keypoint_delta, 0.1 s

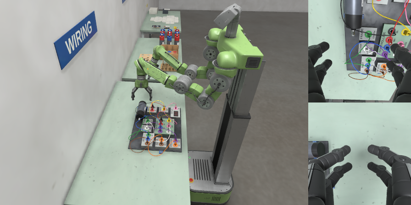R -61 906 1623, -40 92 3, 8 0 100, 29, tips 18 -23 147, 18 23 147, -18 23 147, -18 -23 147. L -86 889 1274, 0 100 -8, 100 -1 -5, 108, tips 18 62 146, 18 -62 146, -18 -62 146, -18 62 146. Base. Camera 1925, 0 59 81, 100 0 0

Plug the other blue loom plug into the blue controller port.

R500500500500500504500500495t500500500i500500500m500500500r500500500 L509494530502501544498499476t500500500i500499500m500500500r500500500 B500500500
